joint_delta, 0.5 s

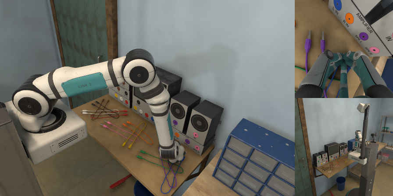R joints 44 64 100 -76 -37 130, 571 -292 35, 66 17 -73, 2 -98 -21, 8, tips 0 -13 145, 11 -4 144, 7 9 144, -7 9 144, -11 -4 144. Torso joints 894. Base. Camera -96 -623 853, 63 55 -55, 69 -72 7

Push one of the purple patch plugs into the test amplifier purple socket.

R500527480508499489508t500497502i504499503m502503502r497504503l494499503 B500500500
